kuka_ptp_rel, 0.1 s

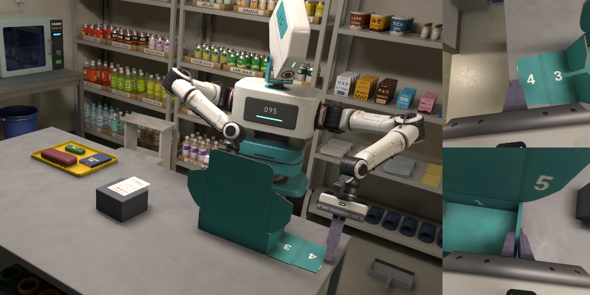R joints 112 15 -116 94 -96 67 89, 559 -60 30, 43 -6 -90, -15 -99 0, 9. L joints 113 52 -124 92 -90 53 32, 602 314 16, 42 -5 -91, -15 -99 -1, 0. Torso joints 309. Base. Camera 1673 303 718, -89 -28 -37, -34 94 9

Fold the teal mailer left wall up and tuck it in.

R: PTP_REL {A1 0.02, A2 0.04, A3 0.00, A4 0.06, A5 -0.01, A6 -0.01, A7 0.02}
R: GRIP(6.8)
L: PTP_REL {A1 0.04, A2 0.15, A3 0.34, A4 -0.28, A5 0.82, A6 0.25, A7 -0.80}
L: GRIP(0.5)
